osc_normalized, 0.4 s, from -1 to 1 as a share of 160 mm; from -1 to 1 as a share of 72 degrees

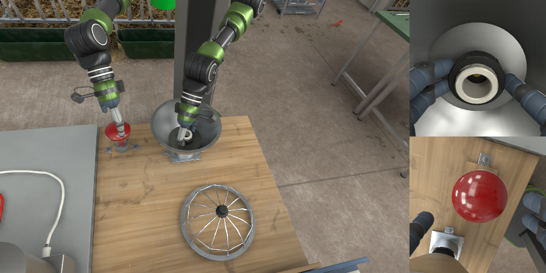R 614 -74 142, 0 0 -100, -67 -74 0, 93, tips 0 -56 145, 12 54 147, -12 55 147. L 548 136 79, -1 0 -100, 100 -8 -1, 49, tips 0 34 145, 12 -32 146, -12 -34 147. Base. Camera 1019 250 715, -61 -7 -79, -26 96 12

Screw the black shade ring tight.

[0.000, 0.000, 0.000, 0.000, 0.000, 0.000, -0.49, 0.000, 0.000, 0.000, 0.000, 0.000, 0.000, 0.000, 0.000, 0.000, 0.002, 0.009, 0.001, 0.004, -0.002, 0.160, 0.15, 0.000, 0.082, 0.014, 0.000, -0.059, 0.008, 0.000, -0.074, 0.010, 0.000, 0.000, 0.000]
